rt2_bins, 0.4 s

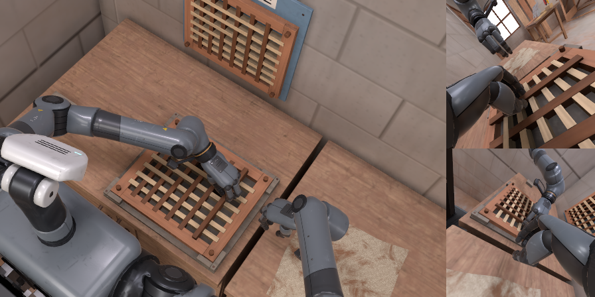R 439 -282 989, 0 0 -100, 7 100 0, 19, tips 17 29 124, 25 64 125, 6 64 125, -13 40 67. L 470 -110 915, -1 -25 -97, 3 97 -25, 7, tips 16 -35 123, 25 -59 124, 6 -59 124, -14 -43 56. Base. Camera -75 -387 2264, 43 24 -87, 59 -81 7

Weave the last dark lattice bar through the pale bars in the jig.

0 128 128 128 128 128 128 205 128 128 128 128 128 128 128 128 128 128 128 128 128 129 125 128 130 128 233 124 157 143 130 111 135 128 112 135 128 128 128 128 128 128
